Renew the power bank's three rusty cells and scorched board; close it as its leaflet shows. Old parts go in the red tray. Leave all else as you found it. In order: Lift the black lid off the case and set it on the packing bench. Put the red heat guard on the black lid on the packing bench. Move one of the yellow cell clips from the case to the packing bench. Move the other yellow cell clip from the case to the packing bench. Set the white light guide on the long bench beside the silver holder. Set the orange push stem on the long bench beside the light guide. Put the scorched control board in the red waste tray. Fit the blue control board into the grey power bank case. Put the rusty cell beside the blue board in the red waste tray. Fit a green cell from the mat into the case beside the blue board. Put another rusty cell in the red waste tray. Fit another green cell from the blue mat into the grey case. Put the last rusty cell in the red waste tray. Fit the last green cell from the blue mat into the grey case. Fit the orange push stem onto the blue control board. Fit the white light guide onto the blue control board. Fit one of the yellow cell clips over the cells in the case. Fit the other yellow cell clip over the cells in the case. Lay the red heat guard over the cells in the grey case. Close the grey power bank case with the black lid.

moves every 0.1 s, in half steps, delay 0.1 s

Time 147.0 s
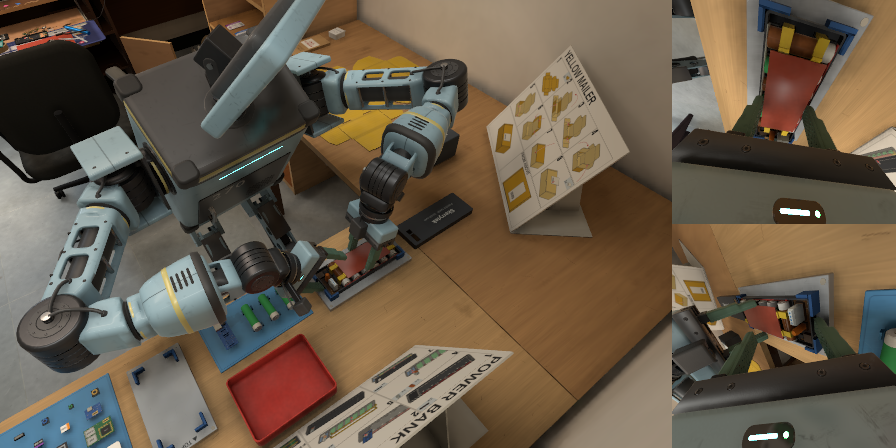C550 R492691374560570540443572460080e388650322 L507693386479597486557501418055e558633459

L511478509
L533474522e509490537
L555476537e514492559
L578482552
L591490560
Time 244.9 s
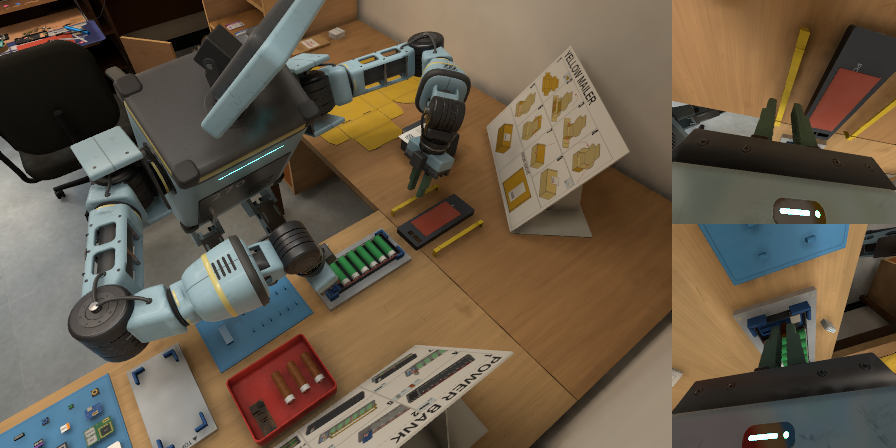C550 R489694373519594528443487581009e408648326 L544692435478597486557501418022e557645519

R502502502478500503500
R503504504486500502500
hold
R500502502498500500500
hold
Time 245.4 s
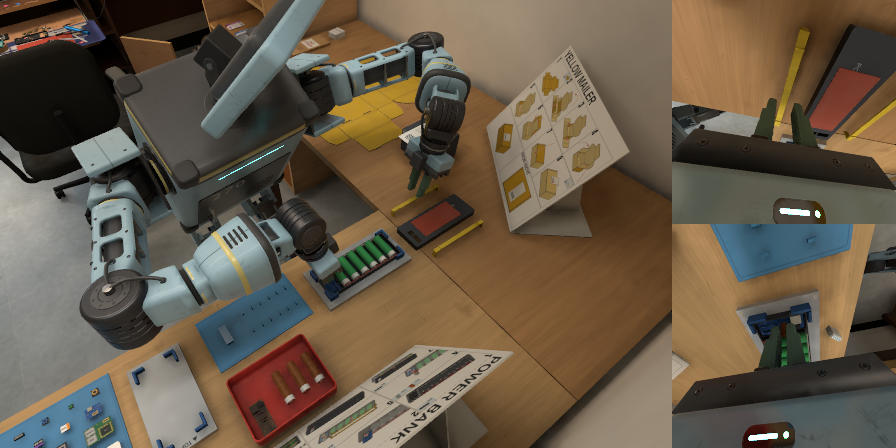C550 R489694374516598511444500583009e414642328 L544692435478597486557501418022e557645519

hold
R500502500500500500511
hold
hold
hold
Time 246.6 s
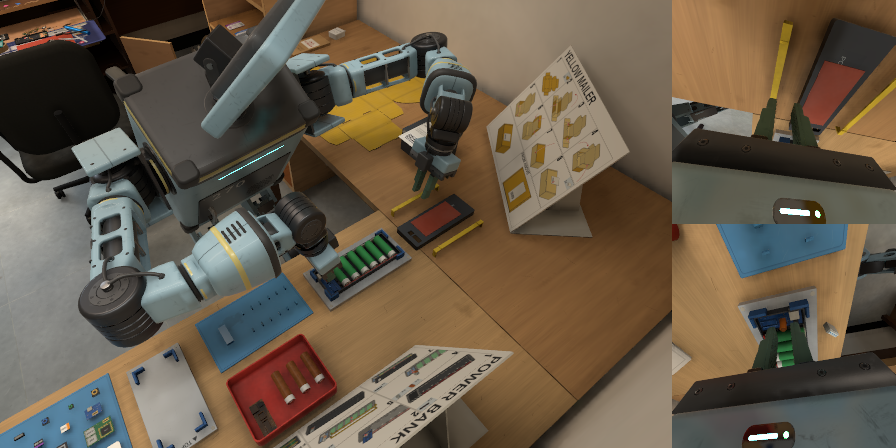C550 R489691374516598511442501581020e414641329 L547689430478597486557501418022e558644516

R500488514494474503500 L552496422e518476423
R498492527493468505500 L554502418e515478417
R497494537493466505500 L554510420e513490414
R498498545493466505500 L549516429e508498426
R498504549493466505500 L539522442
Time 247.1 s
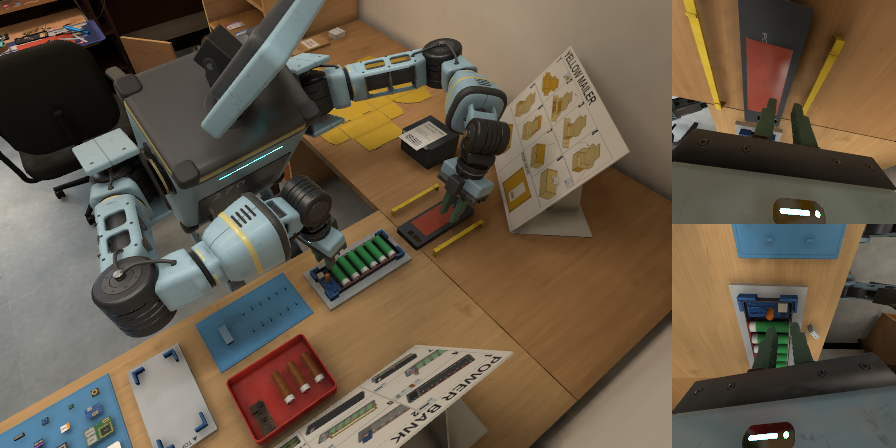C550 R489688381510599508423502563020e419638331 L561689409478597486557501418022e563639495

R499506551493466505500 L523522463500500498500
R498508549493466505500 L512520482
R498512543493466505500 L505512495
R499516536492466503500
R499518526494470503500
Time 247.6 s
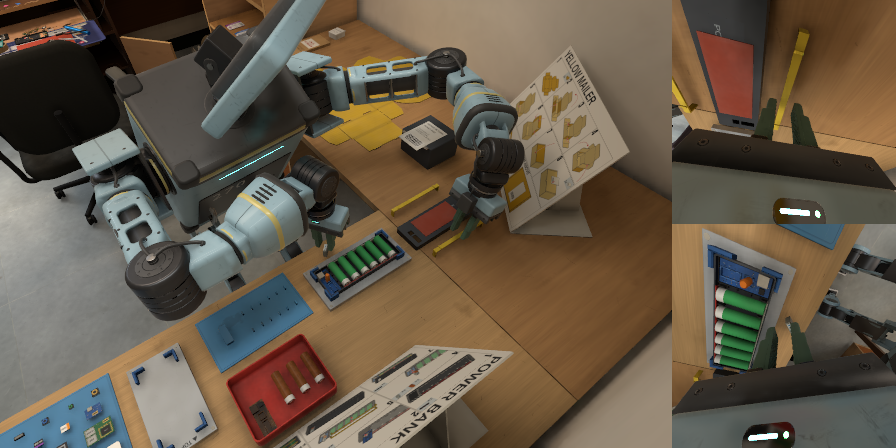C550 R488691393503600503407502535020e430637338 L566694402479597486557501418022e564640485

R498516514495474505500
R499514506496482503500
R500512502498490500500e504500503
R500506500e500494502
hold
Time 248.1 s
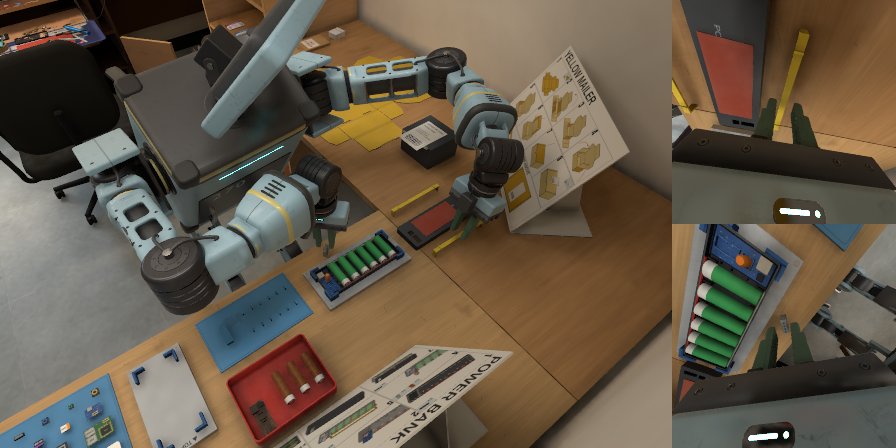C550 R488694396501600500402501518020e434638341 L566694402479597486557500418022e564640486

hold
hold
R498510500502502502500
R498518502
R498522500
R500520500
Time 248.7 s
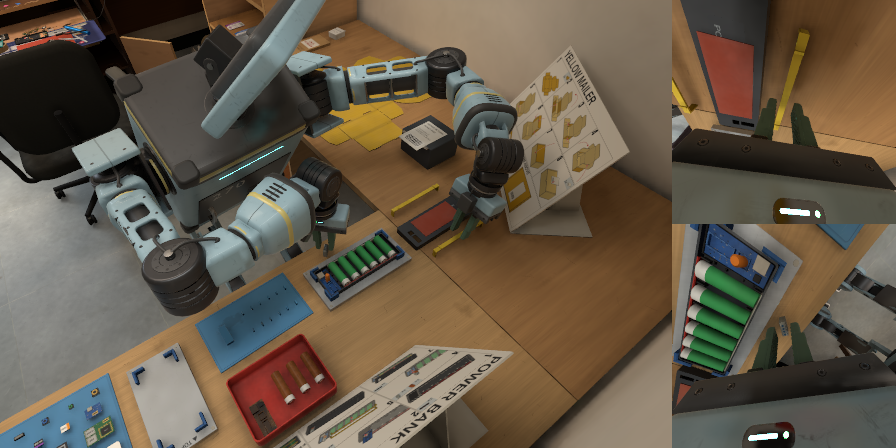C550 R488697396500600501402500519020e434639340 L566694403479597486557501418022e564640486

R500514500
hold
hold
hold
R500500500500500500488
hold
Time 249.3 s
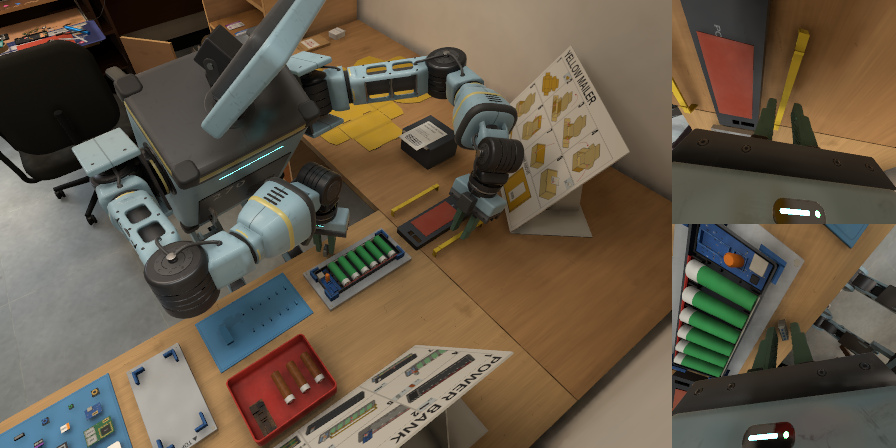C550 R488699396500600501402500519020e434641340 L566694403479597486557500418022e564640486

hold
R500500500500500500497
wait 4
R500492500500498500500
R500484498500494498500
R503474494501486496500
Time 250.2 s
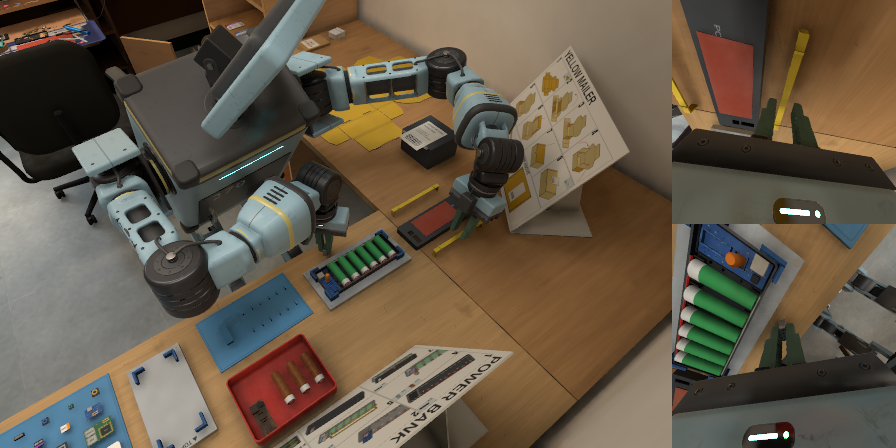C550 R488698396500600501402500518008e434640340 L566694403479597486557501418022e564640486

R504466485503478494500
R504464471505470493500
R507464459505466493500
R509468446505464493500
R510472440505464491500
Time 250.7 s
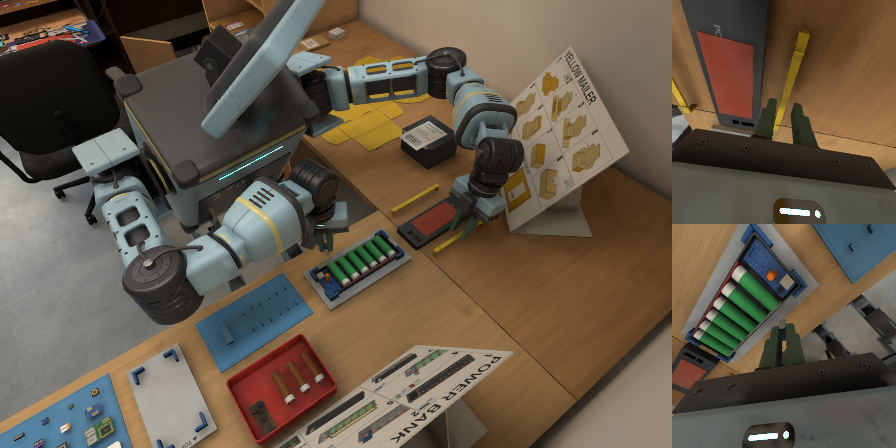C550 R489689389506600505400506493008e429639337 L566694402479597486557500418022e564640486

R508480436505464491500
R508486438505464491500
R509494444505464493500
R508500453505466493500
R505506465505468491500
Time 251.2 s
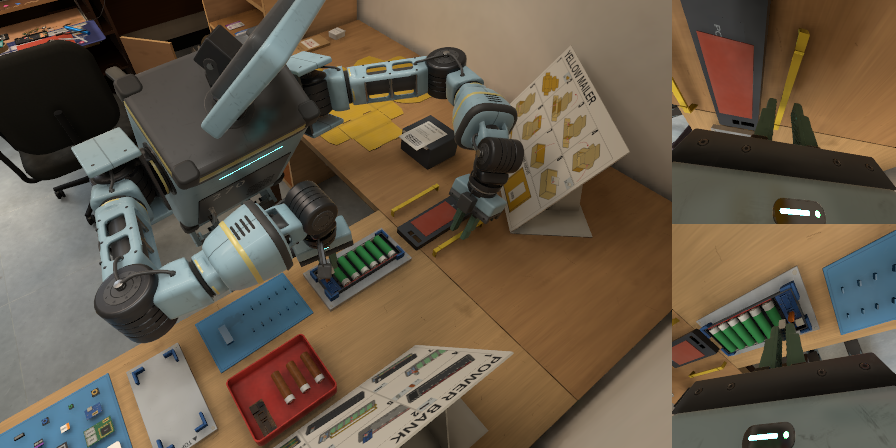C550 R491685373510599513409514462008e419642331 L566694403479597486557500418022e564640486

R503508479503472494500
R503508490501482496500
R502508498502490498500
R500506500
hold
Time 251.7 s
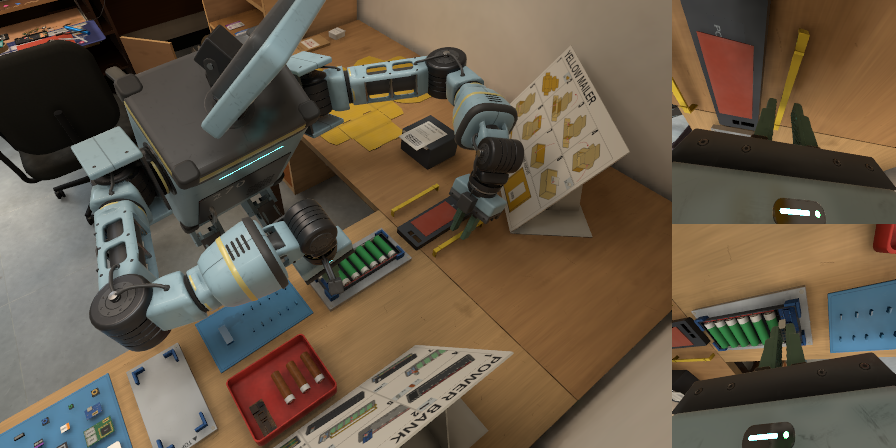C550 R492687369512598518418520446008e416646329 L566694403479597486557500418022e564640486

hold
R500508500500498500500 L498508500
R500516500502498500500 L498514498
R500522500 L500518500
R500522500 L500516500
R500520500e500504500 L500512500
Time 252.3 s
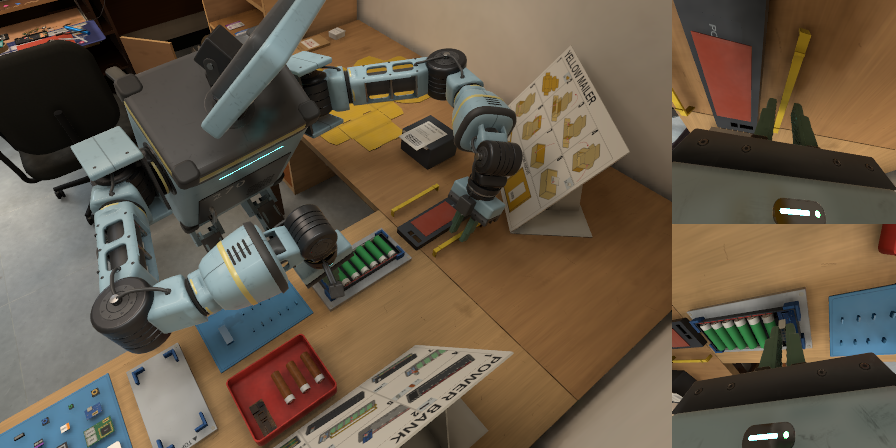C550 R492690369512598519419520446008e415648329 L566696402479597486557500418022e564641486

R500518500e500502500 L500504500
R499510496
R497506492498500500500
R499502494491500505500
R502502498483500512500
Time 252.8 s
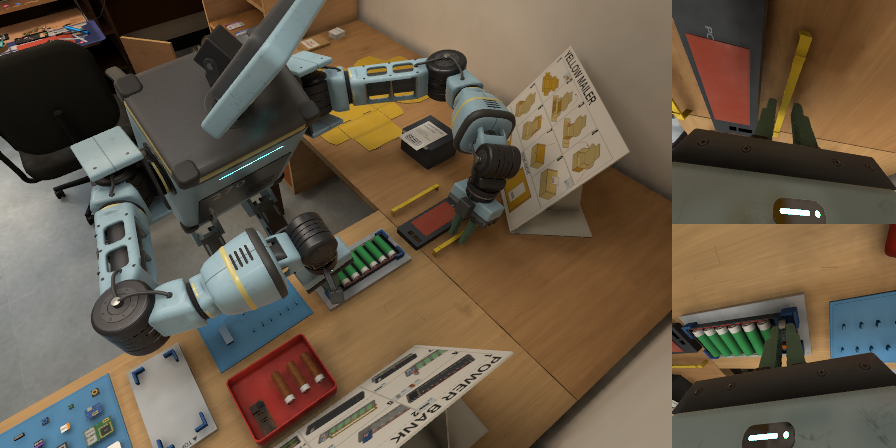C550 R492694368512598518419520446008e415649328 L566698402479597486557501418022e564641486

R502502500478500515500
R502504502480500513500
R502504502485500508500
R502504502489500506500
hold
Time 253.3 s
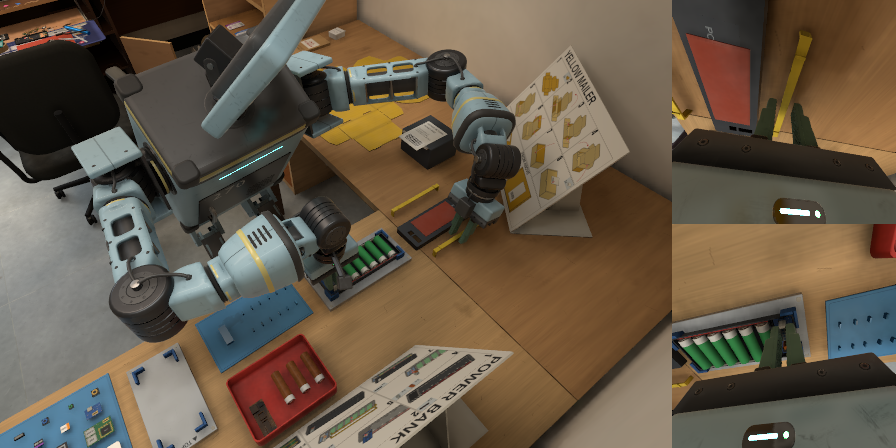C550 R492695369501600503417503444008e423644332 L566698402479597486557501418022e564641486

hold
R500502500
hold
R500502500500500500512 L500500500500500502485
hold
hold
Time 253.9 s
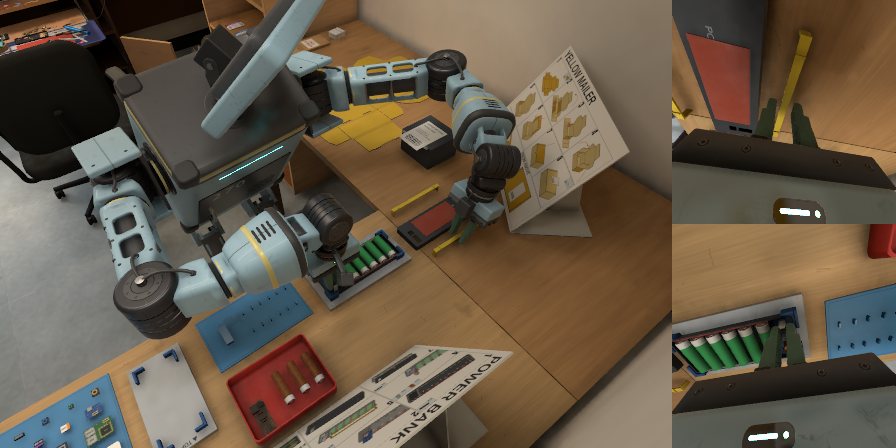C550 R492695369500600500417500444015e424644333 L566698402478597486557501418021e564641485

hold
hold
hold
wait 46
R500488500 L498490500
R498474500 L494478497
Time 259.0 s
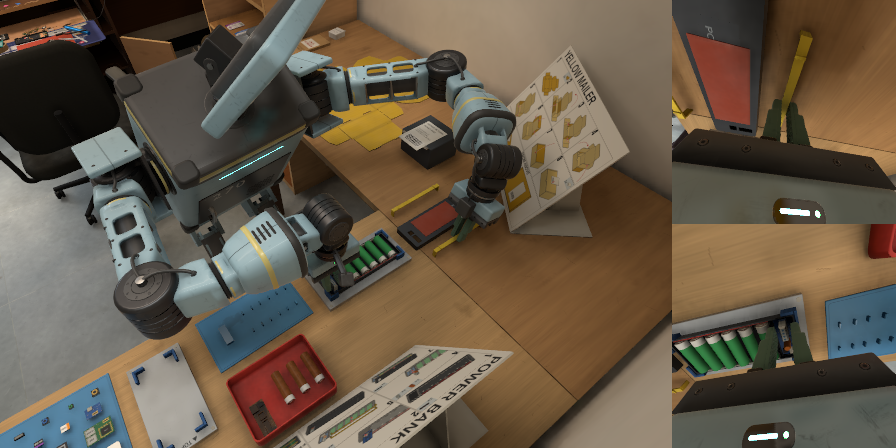C550 R492695369500600500417500444020e424644333 L566697402478597486557501418009e564641485

R485462492 L477466491
R463460483500500500540 L455460484
R435464470500500500540 L432460475500500498500
R416472461500500500540 L415464469e494472473
R412482457500500500540 L407474468e493474467
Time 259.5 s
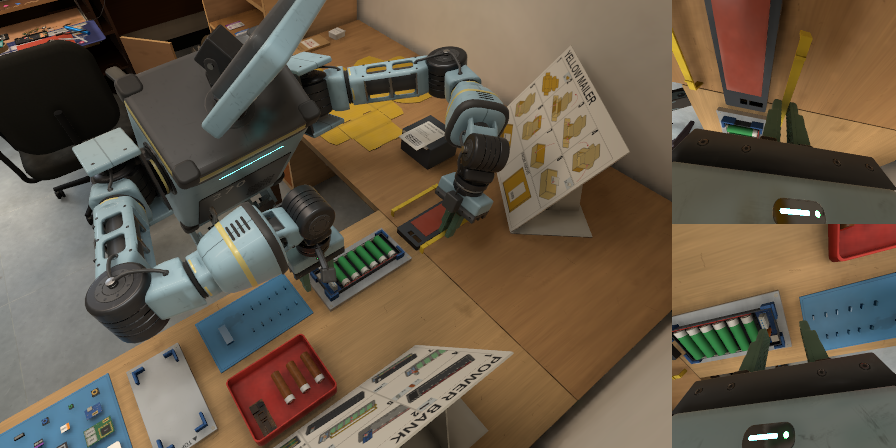C550 R482685365500600500417501444050e416640330 L554688398479597486557501418009e563638483

R420490462500500500535 L403480467e493480461
R442500473 L403486467e490478455
R466506484 L405490466
R485506492 L403496467
L405502466
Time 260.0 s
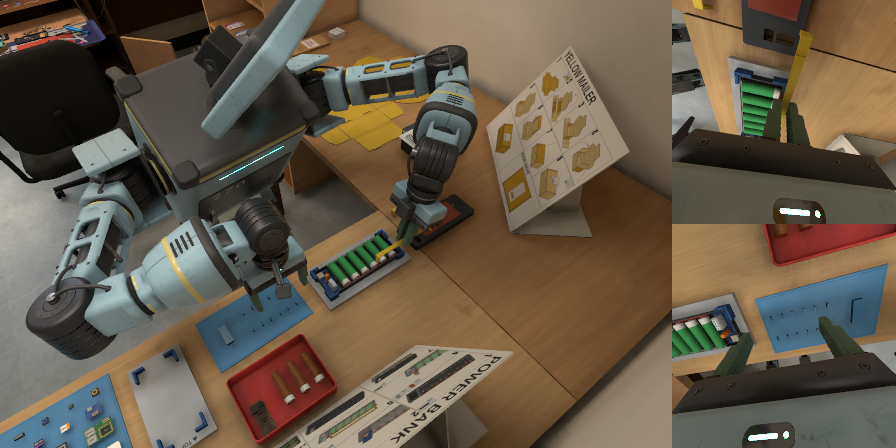C550 R466684357501600500417501444092e397640324 L528684389479597486557501418009e561631472

L415510471
L430514475e484490454
L455516484
L477518493
L492512497
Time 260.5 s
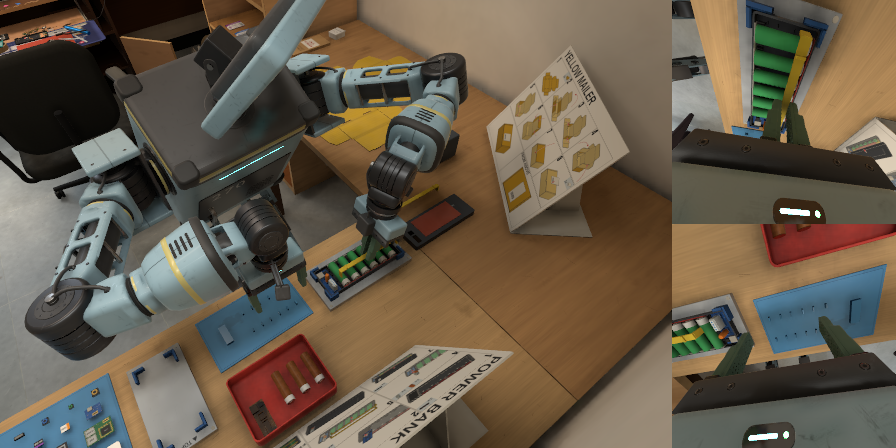C550 R466684357500600500417501444092e397641324 L510687383479597487557501418009e557629459

hold
hold
hold
L500512500
L500522500
L500528500
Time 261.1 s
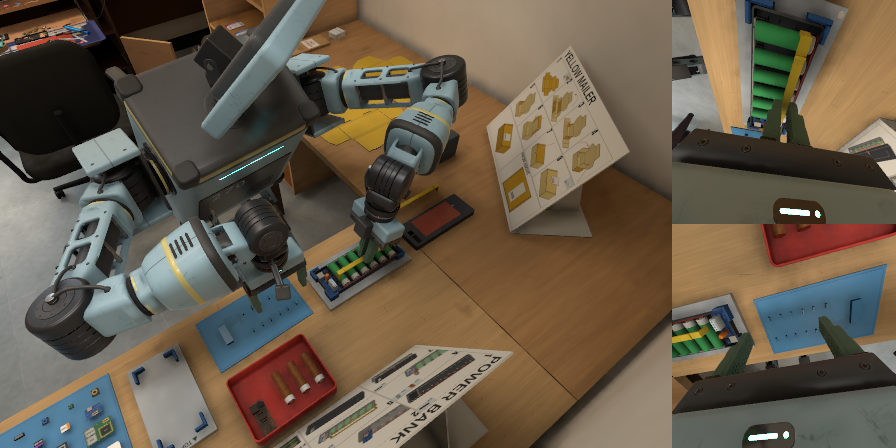C550 R466684357500600500417501444092e397641324 L510689382479597486557501418009e557630458

L500526500
L500522502
L502518502
L502514500
L502510500
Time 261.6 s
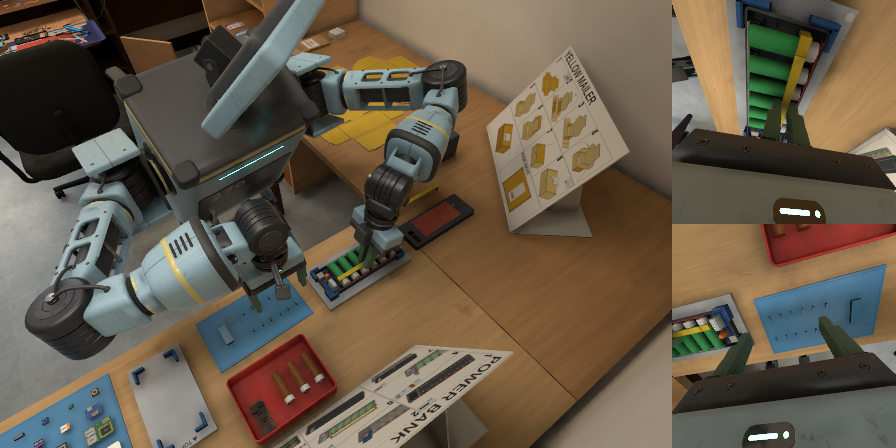C550 R466684357501600500417501444092e397641324 L510694383478597486557501418009e557633458

L502502500
L502494500
L502494500500500498500
L500494500
hold
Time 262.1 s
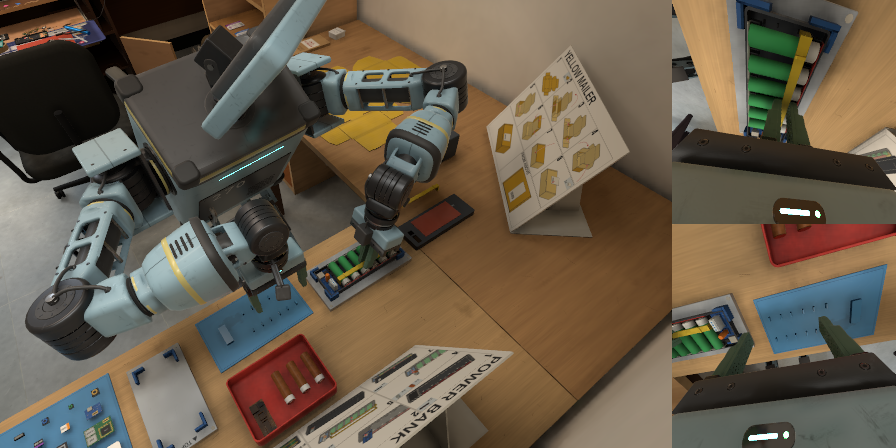C550 R466684357500600500417501444092e397641324 L510694383479597486557501418009e557633458

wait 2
L500498500
L500500500500500500513
hold
L500502500
hold
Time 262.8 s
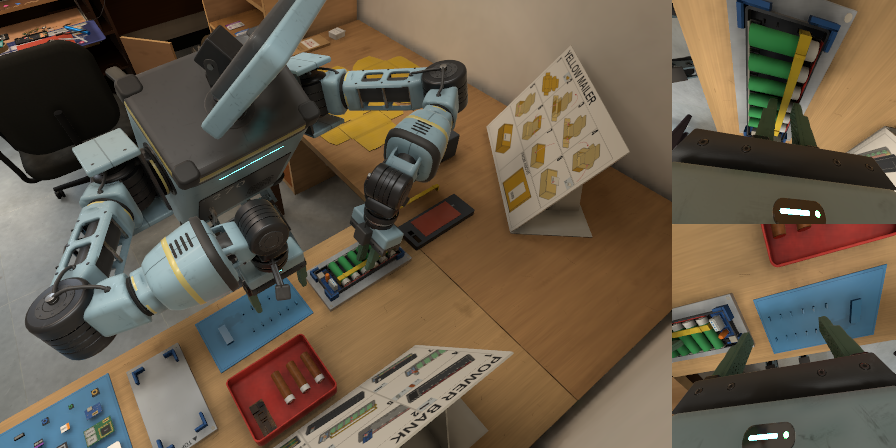C550 R466684357500600500417501444092e397641324 L510694383479597486557501418022e557633458

hold
L500500500
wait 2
L500490500
L503478504
L515470520
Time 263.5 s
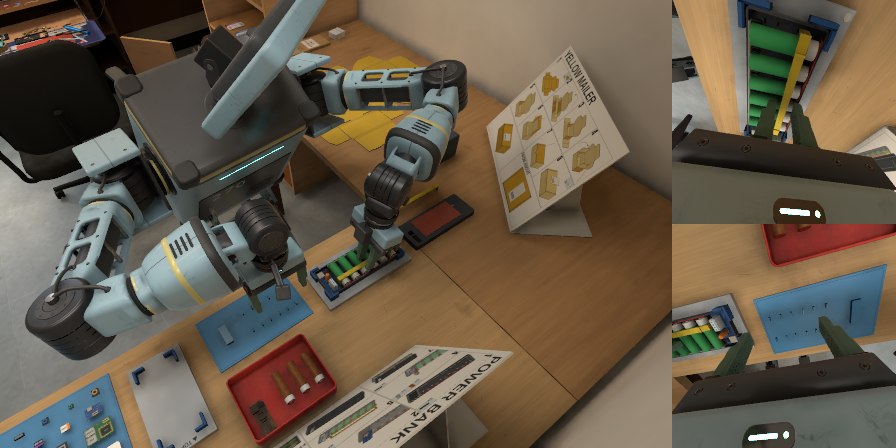C550 R466684357500600500417501444092e397641324 L510692383479597486557501418022e557632457

L528472541e513486551
L543476563e518492574
L553484580e521502594
L558490589
L561496593
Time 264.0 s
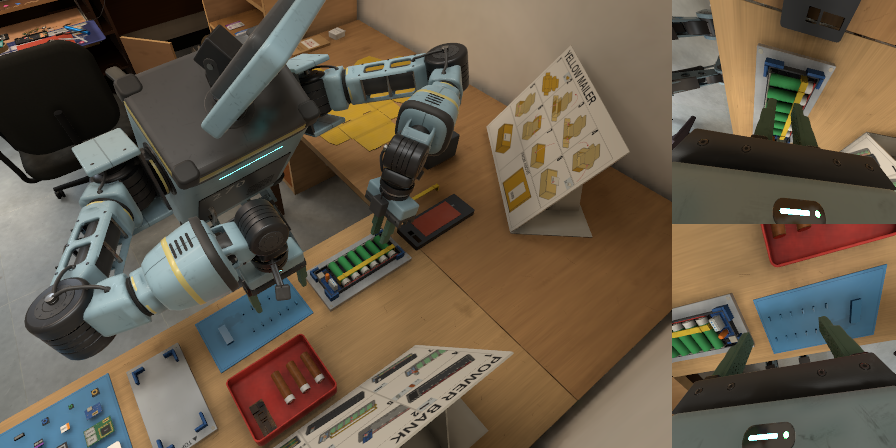C550 R466684357501600500417501444092e397640324 L520686398479597486557500418022e561631473

L561500593
L561504591
L560510589
L558514589e481526599
Re500492502 L551520580502500502500
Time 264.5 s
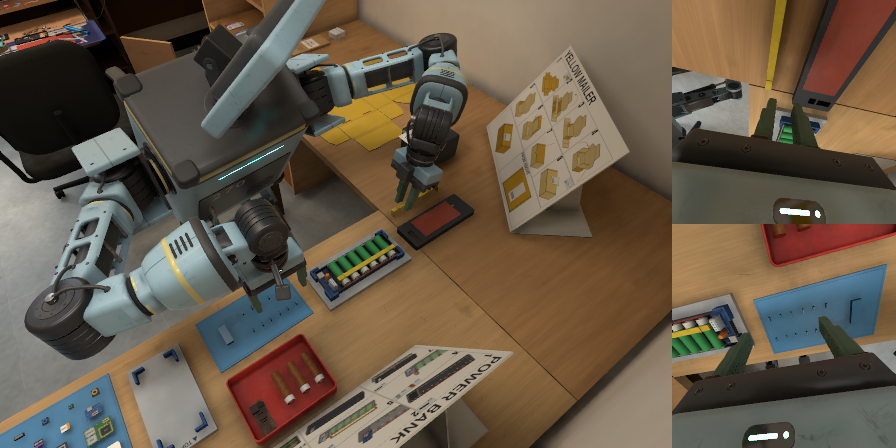C550 R466684357501600500417501444092e397640324 L536687422479597485557500418022e562639503

L543524567
L528526543
L513524520
L505514505
hold
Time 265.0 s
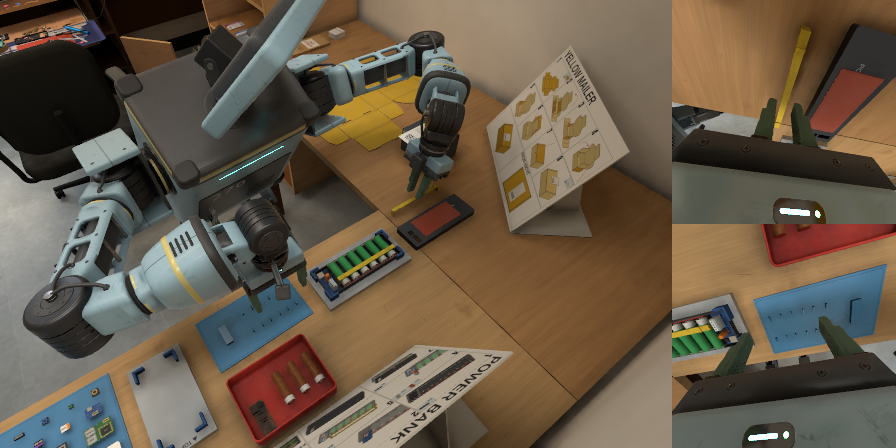C550 R466684357500600500417501444092e397639324 L544693435478597486557501418022e557644519

hold
hold
L500508498
L502516498
L502518500
L500516500
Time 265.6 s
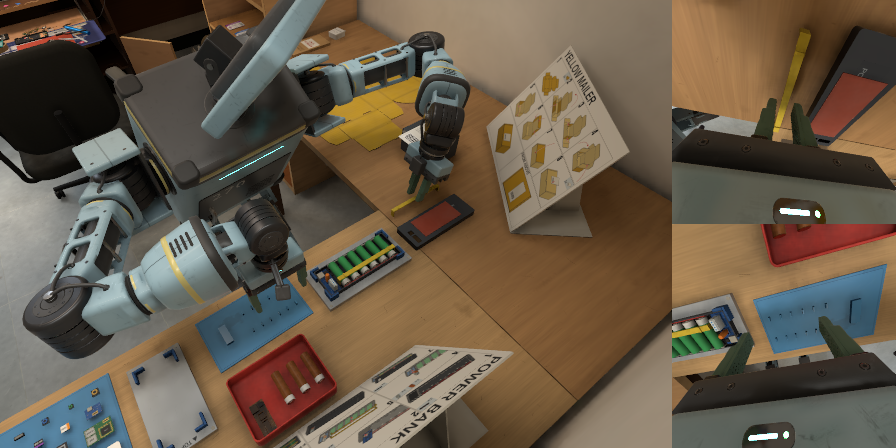C550 R466684357500600500417501444092e397639324 L544696435478597486557501418022e557645519

L500510500
L500504500
hold
hold
L500500500500500498485
hold
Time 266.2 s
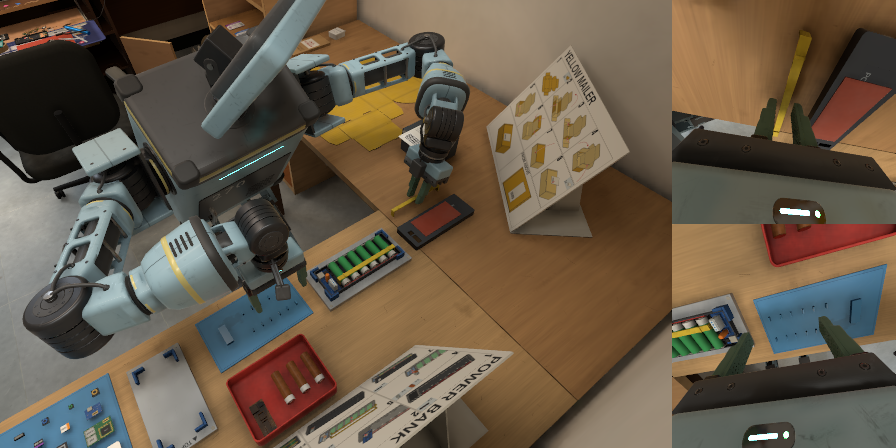C550 R466684357500600500417501444092e397639324 L544698435478597486557501418022e557646519

L500500500500500500500
hold
hold
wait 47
L500490498
L495478495
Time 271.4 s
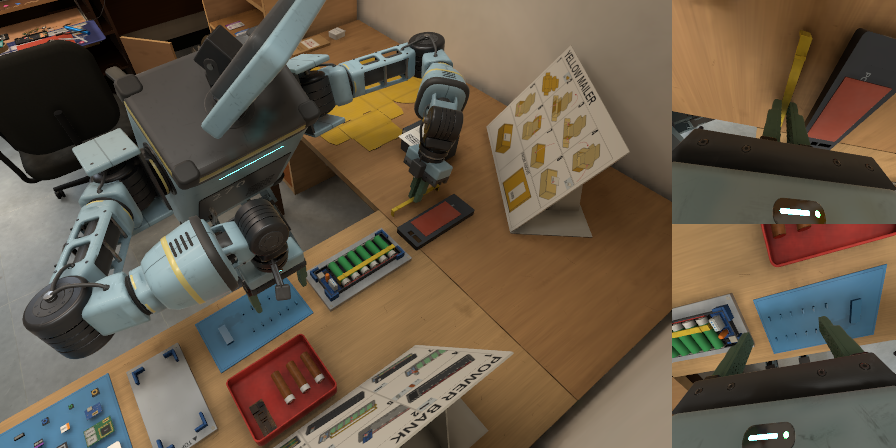C550 R466684357500600500417501444092e397639324 L544698435479597486557501418009e557646519

L483464480
L469458464
L454460446
L440466431
L433474424e516460407
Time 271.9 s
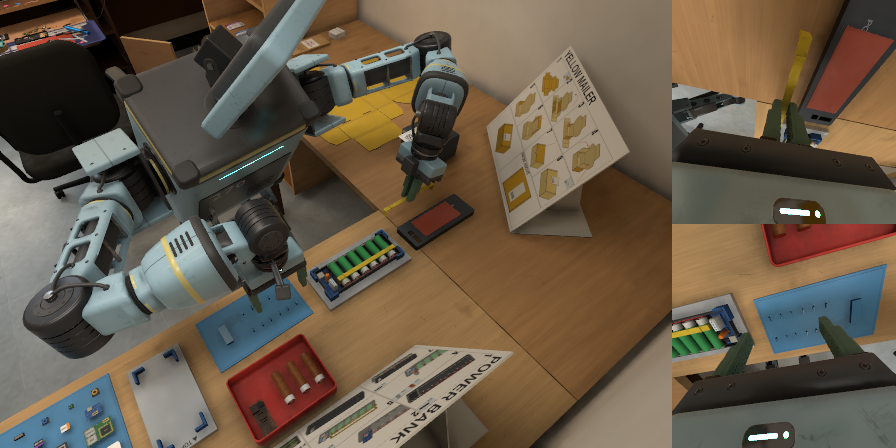C550 R466684357500600500417501444092e397639324 L536688426479597486557501418009e560641511

L433480422e509458404
L433486422e503462401
L433492422498500500500e496470398
L431496421e490474396
L433500422e484478399
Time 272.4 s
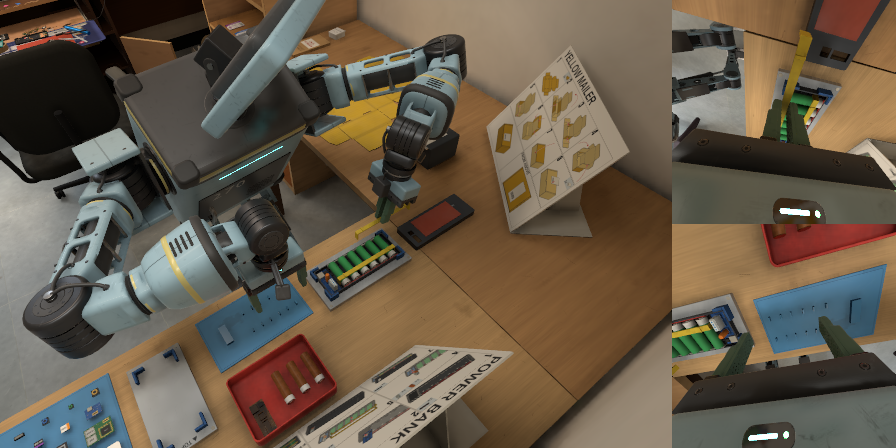C550 R466684357500600500417501444092e397639324 L518684405479597487557501418009e562631485

L440508431
L450514444
L469520464
L485518482
L495512495
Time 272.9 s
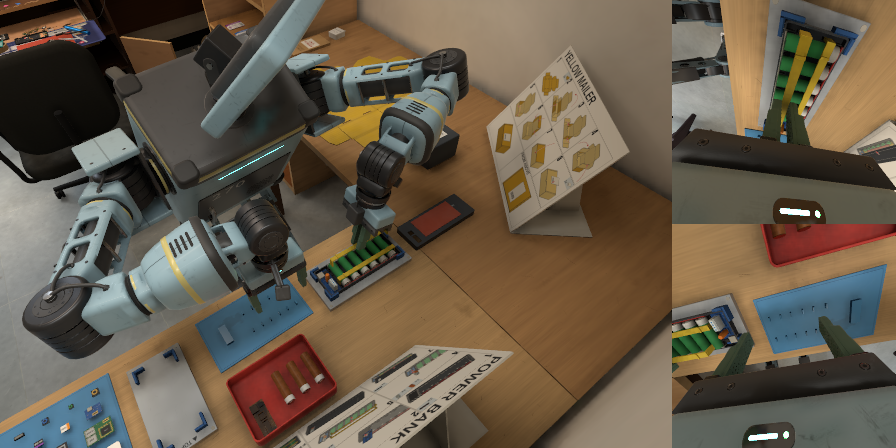C550 R466684357500600500417501444092e397639324 L506687390479597487557501418009e558628463

hold
hold
hold
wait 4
L502510502
L502520502
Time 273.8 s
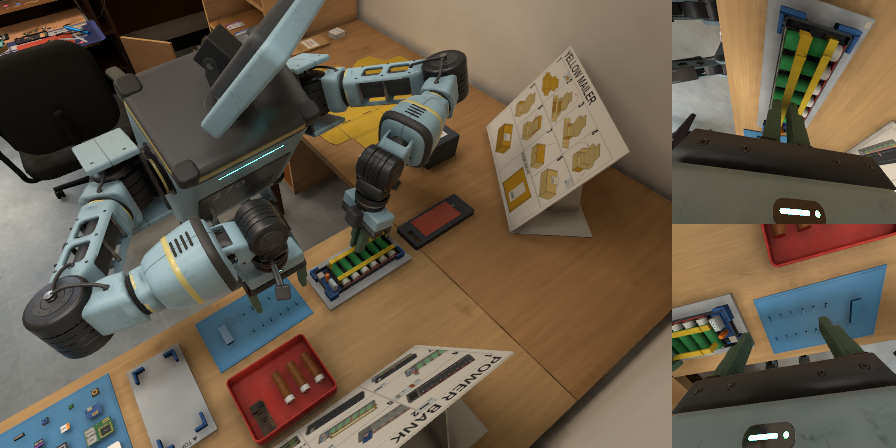C550 R466684357500600500417501444092e397639324 L505688389479597486557501418009e558629462

L500528500
L498528500
L498524500
L500516500
L502512502
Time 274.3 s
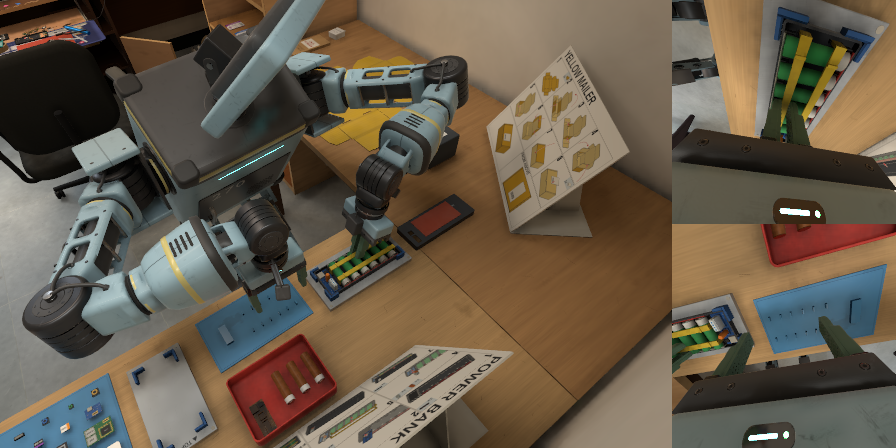C550 R466684357500600500417501444092e397639324 L505694389479597486557501418009e558632461

L502508502
L502502502
L502494502e498490502
L502492502
hold
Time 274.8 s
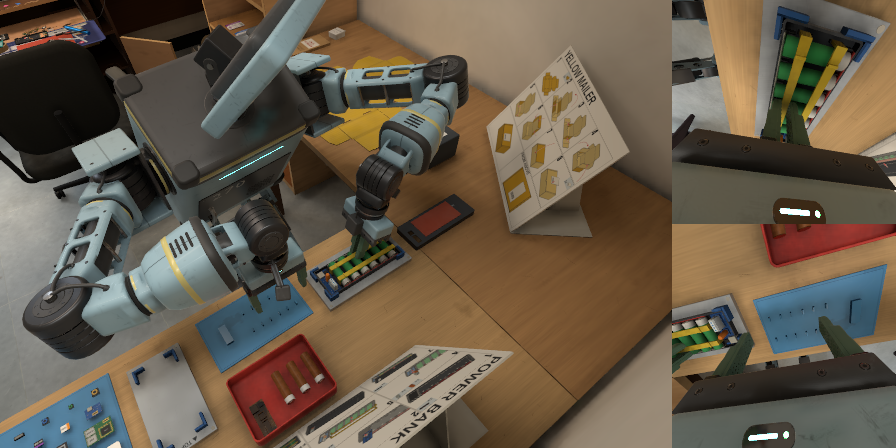C550 R466685357500600501417501444092e397639324 L505694389478597486557501418009e558632461

hold
hold
L502498502
L502500502500500498513
hold
hold
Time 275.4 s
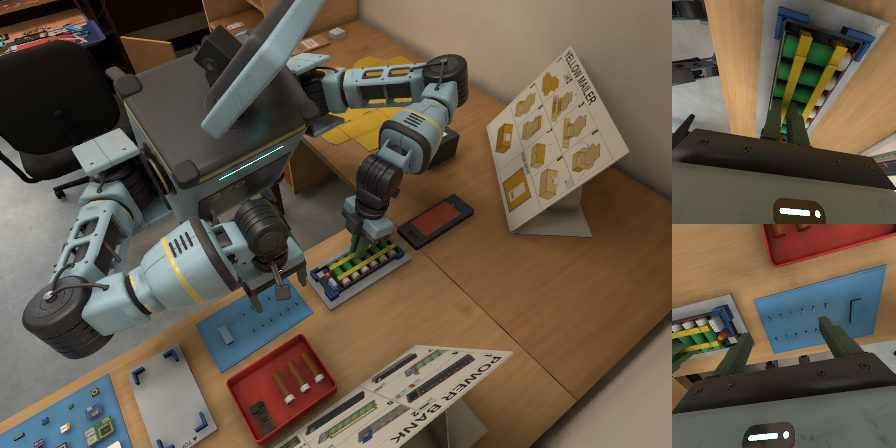C550 R466684357501600500417501444092e397639324 L505694389479597486557501418010e558631461

hold
hold
hold
L500490500
L502480502
L517474510502500498500
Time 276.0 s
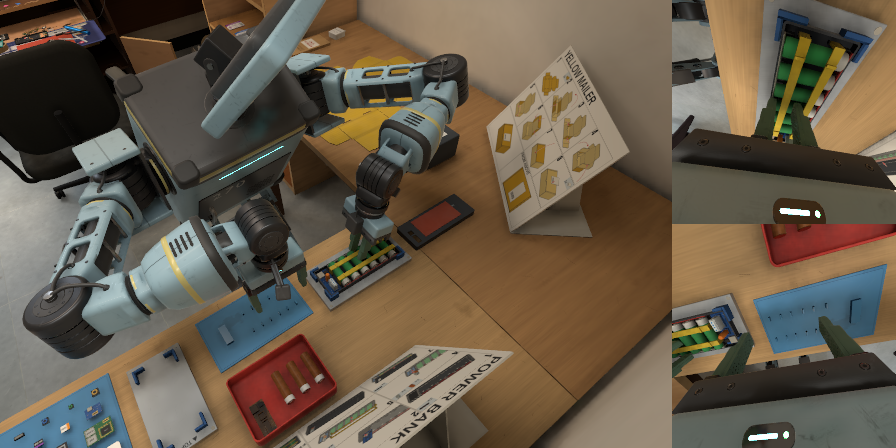C550 R466684357500600500417501444092e397639324 L506693390479597486557500418022e558631461

L537474521505500495540
L559480534507500491540
L577486544507500491540e512494561
L588494551507500491531e511498565
L592498552507498491500
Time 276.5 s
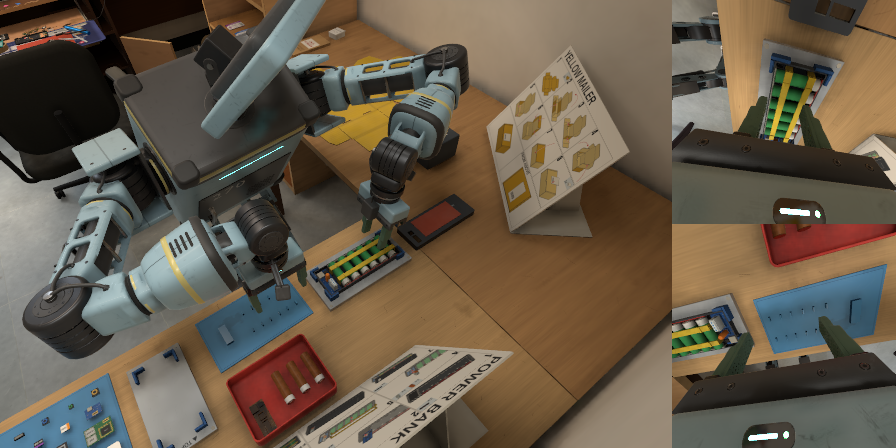C550 R466684357501600501417501444092e397640324 L517687397484598490557501418054e560629471

L592502552507498489500
L590506553507500489500
L590510553509500489500
L588516553509500491500e501510552
L577524546507500491500
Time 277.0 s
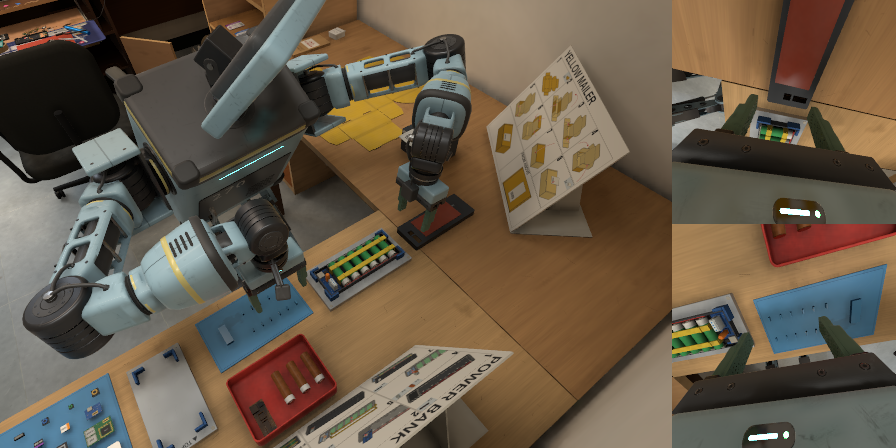C550 R466684357501600500417501444092e397639324 L542688411493600496558500418070e562633488

L561528536505500491500
L537528521505500493500
L517522510
L506512503
hold
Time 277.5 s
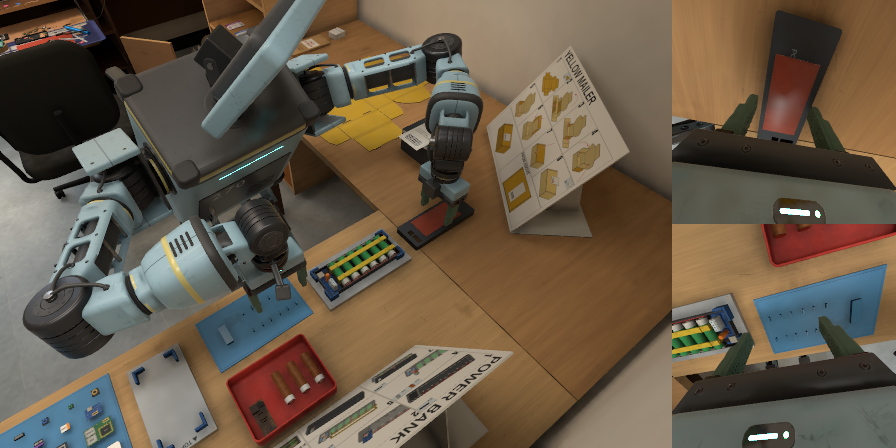C550 R466684357500600500417501444092e397639324 L555695419499600500558501418070e562636495

hold
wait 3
L498500498
hold
hold
hold
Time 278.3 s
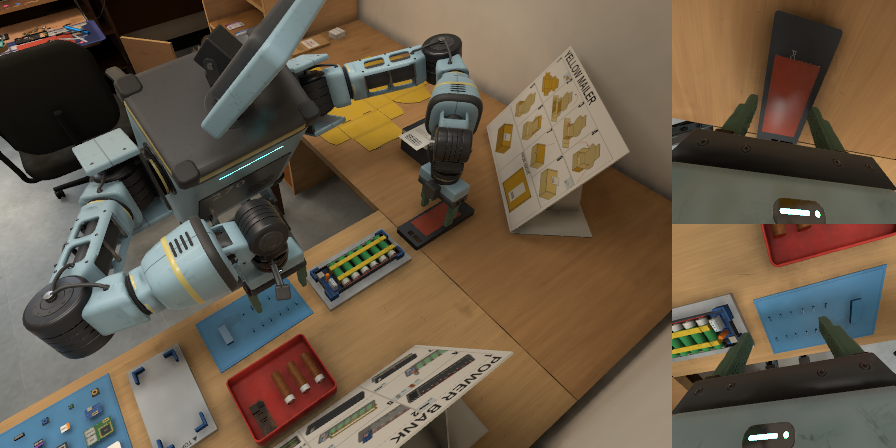C550 R466684357500600500417501444092e397639324 L555695419499600500558501418070e562636495

L502506498
L503512496
L501516496
L500516498
hold
hold
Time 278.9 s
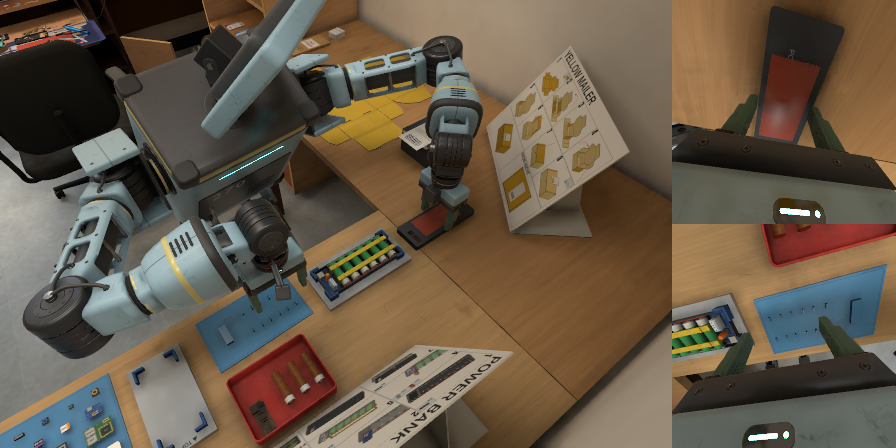C550 R466684357500600500417501444092e397639324 L556698418499600500558501418070e563637494

hold
hold
L500502500500500500481
hold
hold
hold
